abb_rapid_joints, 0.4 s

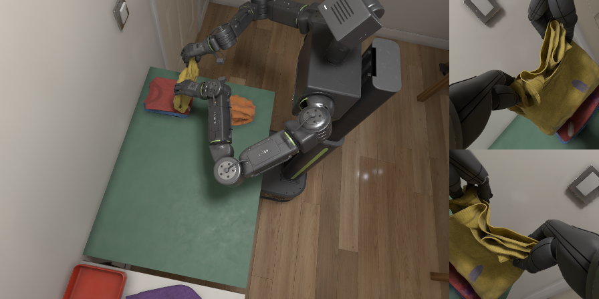R joints 62 38 -68 117 26 -73 60, 555 -62 208, 29 8 -95, 92 24 30, 4, tips 13 26 105, 18 43 106, 2 42 106, -11 38 103, -23 70 92. L joints 63 40 -75 121 23 -72 66, 533 63 188, 28 -8 -96, -92 25 -29, 5, tips 14 -56 99, 17 -74 107, 4 -71 105, -10 -75 103, -23 -75 92. Torso joints 725. Base. Camera 328 646 1155, 1 -36 -93, -98 -19 7
T_ROB_R: MoveAbsJ [61.9,37.6,-68.1,116.9,25.6,-73.1,59.9], vmax, fine, tool0;
T_ROB_R: g_MoveTo 3.9;
T_ROB_R: Set_thumb [13.1,26.2,105.3];
T_ROB_R: Set_index [17.9,43.1,105.8];
T_ROB_R: Set_middle [2.5,42.3,106.3];
T_ROB_R: Set_ring [-10.7,38.0,102.5];
T_ROB_R: Set_little [-22.9,70.5,91.9];
T_ROB_L: MoveAbsJ [63.3,40.3,-74.8,120.8,22.9,-72.2,66.0], vmax, fine, tool0;
T_ROB_L: g_MoveTo 4.7;
T_ROB_L: Set_thumb [14.4,-55.6,98.6];
T_ROB_L: Set_index [17.3,-74.4,107.1];
T_ROB_L: Set_middle [3.9,-71.3,105.3];
T_ROB_L: Set_ring [-10.4,-74.6,102.5];
T_ROB_L: Set_little [-23.4,-75.3,91.7];
Set_torso [725.0];
Set_base [0.0,0.0,0.0];

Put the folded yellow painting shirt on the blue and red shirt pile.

T_ROB_R: MoveAbsJ [61.2,36.5,-68.6,113.1,26.8,-71.5,58.3], vmax, fine, tool0;
T_ROB_R: g_MoveTo 0.0;
T_ROB_R: Set_thumb [14.0,41.5,100.4];
T_ROB_R: Set_index [17.0,35.1,102.8];
T_ROB_R: Set_middle [3.7,35.9,103.3];
T_ROB_R: Set_ring [-10.7,38.1,102.6];
T_ROB_L: MoveAbsJ [62.6,39.4,-75.2,117.2,23.9,-70.3,64.6], vmax, fine, tool0;
T_ROB_L: g_MoveTo 0.0;
T_ROB_L: Set_thumb [15.7,-62.5,94.0];
T_ROB_L: Set_index [17.2,-70.4,107.4];
T_ROB_L: Set_middle [3.9,-69.3,105.2];
T_ROB_L: Set_ring [-10.5,-74.4,102.5];
T_ROB_L: Set_little [-23.4,-75.3,91.9];
Set_base [0.1,0.0,0.0];
